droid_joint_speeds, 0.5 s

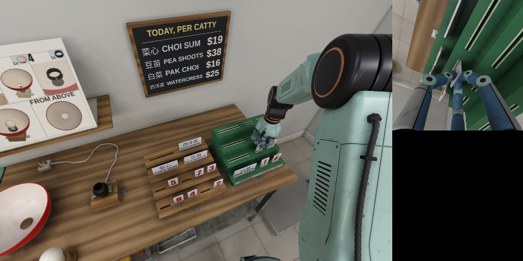R joints 20 30 101 3 42 -32, 460 -173 923, -1 0 -100, 98 17 -1, 0, tips 0 -10 146, 6 4 146, -5 4 146. Torso joints 285. Base. Head -10 48. Camera 49 196 1535, 66 -12 -74, -18 -98 0

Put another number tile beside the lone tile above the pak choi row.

[-0.02, 0.04, -0.01, -0.03, -0.01, 0.04, 0.95, 0.000, 0.002, -0.003, 0.000, -0.003, 0.000, -0.002, -0.001, 0.000, 0.000, 0.000, 0.000, 0.000, 0.00, 0.00]
